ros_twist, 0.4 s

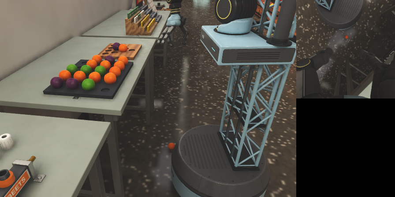R 260 -377 890, -10 23 -97, 91 41 0, 68, tips 0 -47 176, 30 125 157, 0 44 178, -30 124 157. Camera 448 1068 1318, 1 -86 -51, -100 0 -2

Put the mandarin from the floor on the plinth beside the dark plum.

twist: {linear: {x: -0.063, y: 0.014, z: -0.254}, angular: {x: 0.08, y: 0.03, z: -0.20}}
gripper: {position: 0.069}
thumb: {thumb_x: 0.000, thumb_y: 0.000, thumb_z: 0.000}
index: {index_x: 0.000, index_y: 0.000, index_z: 0.000}
middle: {middle_x: 0.000, middle_y: 0.000, middle_z: 0.000}
ring: {ring_x: 0.000, ring_y: 0.000, ring_z: 0.000}
